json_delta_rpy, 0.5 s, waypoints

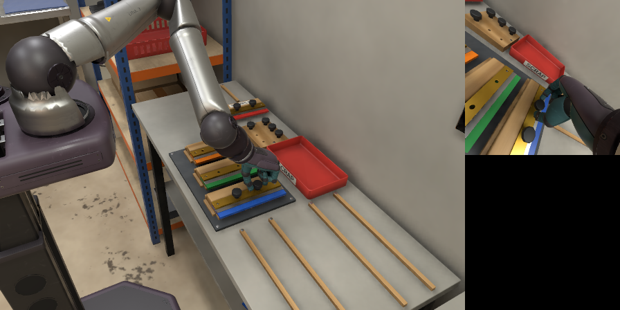R 465 -118 905, 0 0 -100, 100 0 0, 16, tips 14 25 125, 15 67 125, 6 45 69, -10 42 61, -22 40 56. Base. Camera 76 -731 1552, 36 71 -61, 89 -46 0

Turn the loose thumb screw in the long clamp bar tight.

{"arm": {"position": {"x": 0.0, "y": -0.1, "z": 0.6}, "rotation": {"roll": 0.0, "pitch": -0.2, "yaw": -0.7}, "grip": 0.03, "thumb": {"thumb_x": -13.8, "thumb_y": 10.4, "thumb_z": 0.2}, "index": {"index_x": 14.2, "index_y": -9.5, "index_z": -0.3}, "middle": {"middle_x": 0.0, "middle_y": -0.1, "middle_z": -0.9}, "ring": {"ring_x": 0.0, "ring_y": 0.0, "ring_z": -0.9}, "little": {"little_x": 0.4, "little_y": 0.0, "little_z": -0.8}}, "base": {"forward": -0.3, "left": 0.0, "turn_left": 0.0}}
